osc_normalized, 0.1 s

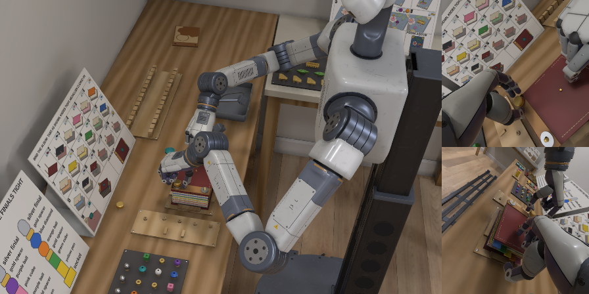R 449 -23 70, 1 18 -98, 9 98 18, 41, tips 15 8 117, 15 86 118, 6 43 74, -10 40 66, -21 39 60. L 496 126 90, 0 0 -100, -97 25 0, 29, tips 15 -25 125, 24 -69 125, 7 -68 125, -10 -40 65, -21 -40 59. Base. Camera 230 1342 1325, 9 -75 -66, -98 -17 6

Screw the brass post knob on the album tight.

[0.000, 0.000, 0.000, 0.000, 0.000, 0.000, 0.15, 0.000, 0.000, 0.000, 0.000, 0.000, 0.000, 0.000, 0.000, 0.000, 0.000, 0.000, 0.000, 0.000, 0.000, 0.000, -0.002, 0.001, 0.005, 0.007, -0.001, 0.321, 0.40, 0.000, 0.000, 0.000, 0.000, 0.000, 0.000, 0.000, 0.000, 0.000, 0.000, 0.000, 0.000, 0.000, 0.000, 0.000, 0.000, 0.000, 0.000]
